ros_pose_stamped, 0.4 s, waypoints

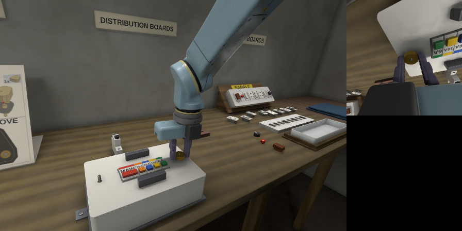R 418 13 89, 0 0 -100, 14 99 0, 27. Camera 106 238 333, 81 -48 -35, -49 -87 6
pose: {position: {x: 0.4183, y: 0.0132, z: 0.0891}, orientation: {x: -0.069, y: -0.998, z: 0.001, w: 0.001}}
gripper: {position: 0.0270}

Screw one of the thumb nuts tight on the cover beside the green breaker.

pose: {position: {x: 0.4183, y: 0.0141, z: 0.0891}, orientation: {x: -0.074, y: -0.997, z: 0.001, w: 0.000}}
gripper: {position: 0.0420}
